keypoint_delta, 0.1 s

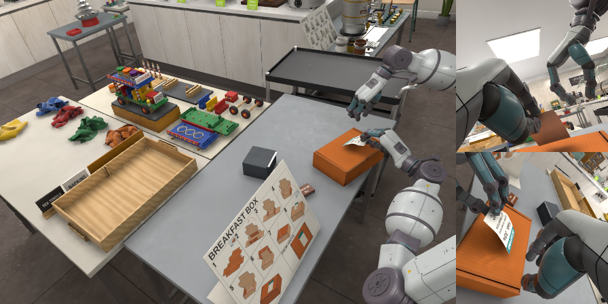R 473 782 1105, -8 99 11, -91 -2 -42, 25, tips 21 35 153, 30 80 155, 6 81 154. L 456 798 963, -45 43 79, 41 88 -25, 0, tips 22 -44 151, 30 -62 152, 6 -64 153. Base. Camera 959, -7 64 77, 99 11 0

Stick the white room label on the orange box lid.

R500501501504500501496500497t500500500i500500500m500500500 L490498537492505493488497494t501492498i499505498m500503499 B500500500
